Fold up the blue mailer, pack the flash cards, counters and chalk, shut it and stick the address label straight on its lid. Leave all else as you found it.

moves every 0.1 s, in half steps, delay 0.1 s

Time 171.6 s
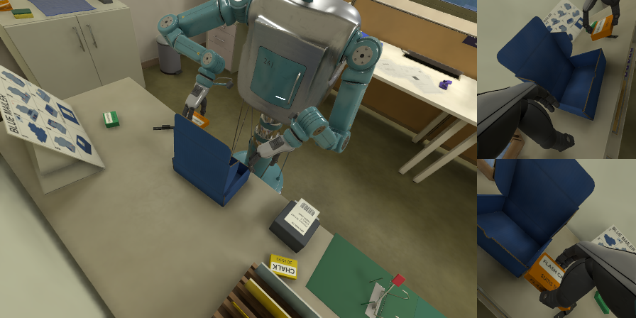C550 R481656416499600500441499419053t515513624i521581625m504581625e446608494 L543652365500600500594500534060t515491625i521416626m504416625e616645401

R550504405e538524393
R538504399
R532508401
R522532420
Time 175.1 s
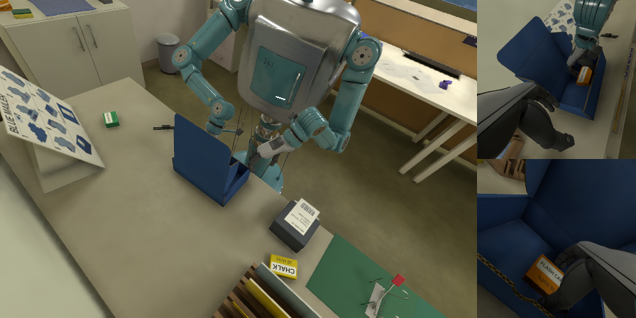C550 R492680384500600500442500419072t515503624i521590625m504590625e465622464 L543652365500600500594500534060t515491625i521416626m504416625e616645401

R508408510e478466488
R510404512e482466486
R508424512e488474490
R504462506
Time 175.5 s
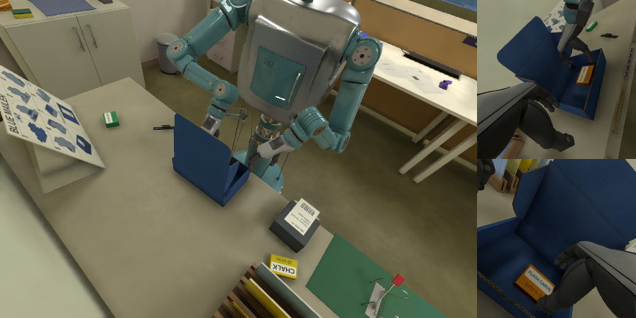C550 R494661386500600500442500419072t515503624i521590625m504590625e460616462 L543652365500600500594500534060t515491625i521416626m504416625e616645401

hold
hold
hold
R490476524500502500500i500501500
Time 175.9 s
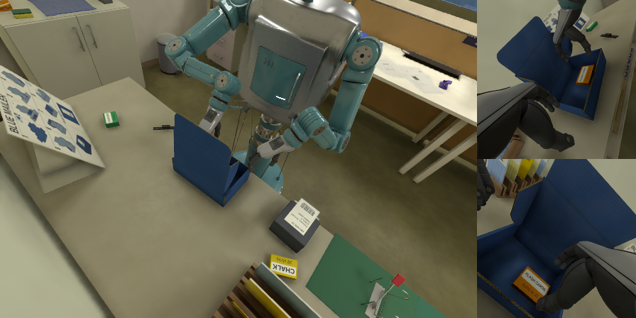C550 R494656387500600500442500419072t515503624i521590625m504590625e460614461 L543652365500600500594500534060t515491625i521416626m504416625e616645401

R481450550500506500500
R475434569500508500500
R476430575500508500500
R474426577500508500500e463466539
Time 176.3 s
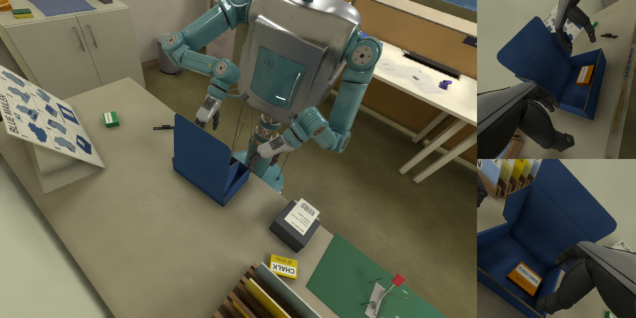C550 R491648395500600500439500421072t515503624i521591625m504590625e455612466 L543652365500600500594500534060t515491625i521416626m504416625e616645401

R472426577502508500500e459448537
R466428577502510500500e453430545
R456436575502510500500e457432559
R435458567502512500500e464450585
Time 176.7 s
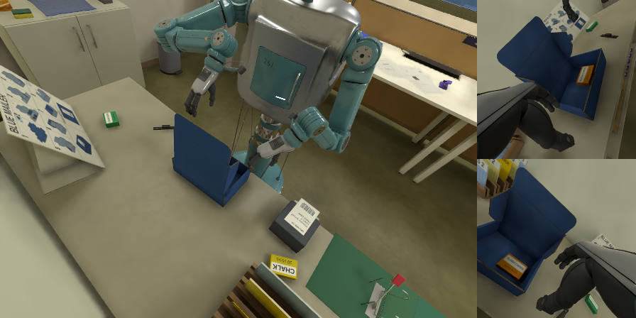C550 R485632411500600499434500425072t515503624i521591625m504590625e447602475 L543652365500600500594500534060t515491625i521416626m504416625e616645401

R415484554502512500500e474464605
R401508536502512500500e484472610
R396526522500512500500e494476600
R396534514500512500500
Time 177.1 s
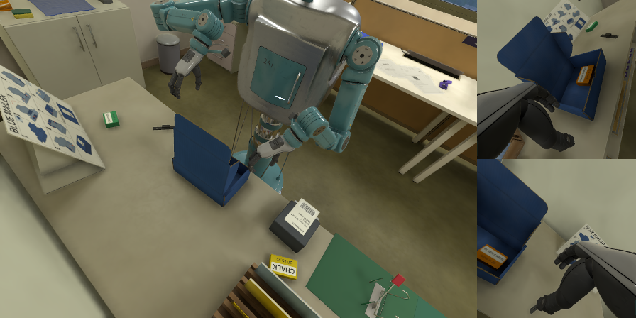C550 R469627423500600500428500430072t515503624i521591625m504590625e441593496 L543652365500600500594500534060t515491625i521416626m504416625e616645401

R396536514500512500500
R394536514500512500500
R394536514500512502500
R396536514500512502500
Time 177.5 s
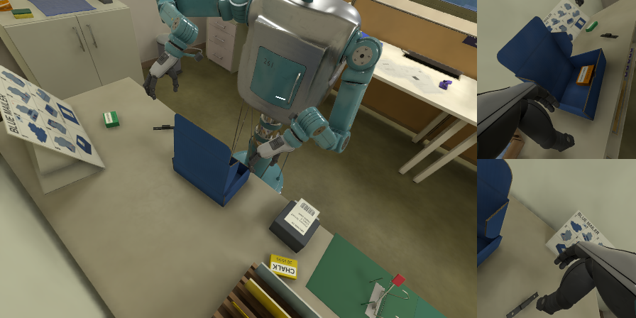C550 R447635426501600500422501437072t515503624i521591625m504590625e441589511 L543652365500600500594500534060t515491625i521416626m504416625e616645401

R398536514498512500500
R396536514498512500500
R396534514500512502500
R398536514500512502500
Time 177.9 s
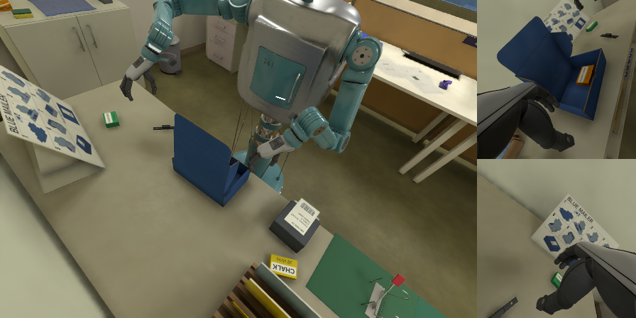C550 R424642429500600500417500444072t515503624i521591625m504590625e443588516 L543652365500600500594500534060t515491625i521416626m504416625e616645401

R398536512500512500500
R396536512500512500500
R396536514500510502500
R402534512498510502500e495512470
